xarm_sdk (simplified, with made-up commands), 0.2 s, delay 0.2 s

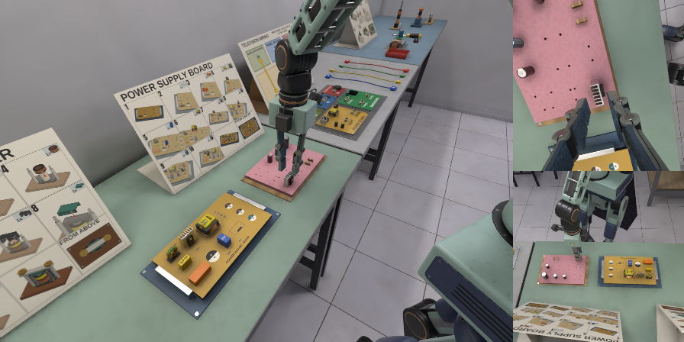R 474 178 85, 0 1 -100, -87 -50 0, 28. Base. Camera -6 490 528, 71 -32 -63, -43 -90 -3
arm.set_servo_cartesian([474.1, 177.7, 85.2, -179.9, 0.5, -59.9])
arm.set_gripper_position(173)
base.move(0.0, 0.0, 0.0)

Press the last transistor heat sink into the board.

arm.set_servo_cartesian([475.5, 172.8, 75.6, -180.0, 0.2, -60.0])
base.move(0.1, -0.2, 0.0)
